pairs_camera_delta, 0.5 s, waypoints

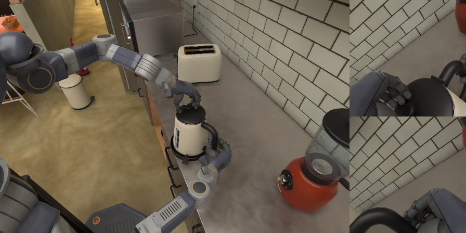R 158 98 784, -13 -55 83, 99 -14 6, 13, tips 15 31 123, 21 57 125, 4 60 125, -13 62 121, -28 57 109. L 49 -33 780, 9 69 72, -93 32 -19, 47, tips 15 -18 124, 21 -81 125, 4 -79 125, -12 -80 122, -28 -82 109. Camera 769, -5 -70 -71

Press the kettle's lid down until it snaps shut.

R: position x=-2 y=-2 z=+2 rotation rx=+0.1 ry=-0.7 rz=+0.0 grip=-13 thumb thumb_x=+5 thumb_y=+34 thumb_z=-16 index index_x=-1 index_y=-21 index_z=-10 middle middle_x=+0 middle_y=-10 middle_z=-5 ring ring_x=+1 ring_y=-5 ring_z=-2 little little_x=+0 little_y=-3 little_z=-1 | L: position x=-2 y=+7 z=+10 rotation rx=+0.4 ry=-0.4 rz=+0.3 grip=+6 thumb thumb_x=+0 thumb_y=+9 thumb_z=+2 index index_x=+0 index_y=+4 index_z=+1 middle middle_x=+0 middle_y=-1 middle_z=+0 ring ring_x=+0 ring_y=+0 ring_z=+0 little little_x=+0 little_y=+0 little_z=+0
